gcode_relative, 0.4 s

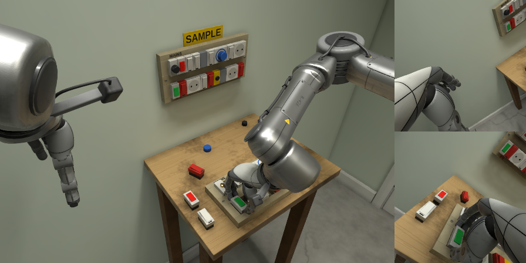R 453 27 42, 1 1 -100, 100 -1 1, 40, tips 14 22 134, 26 78 135, 7 79 135, -11 46 60. L 501 364 315, 0 0 -100, -100 0 0, 104, tips 9 10 133, 25 -112 135, 6 -113 135, -11 -113 131. Base. Camera 140 355 605, 67 -43 -60, -56 -83 -2

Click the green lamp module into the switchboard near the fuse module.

T1 G91 G1 X0.6 Y0.8 Z1.4 A0.0 B0.0 C0.0 S25.6
T1 M100 (thumb) 0.0 -23.3 7.7
T1 M100 (index) 1.1 12.5 3.0
T1 M100 (middle) 0.5 11.3 3.8
T2 G91 G1 X0.3 Y0.1 Z-0.2
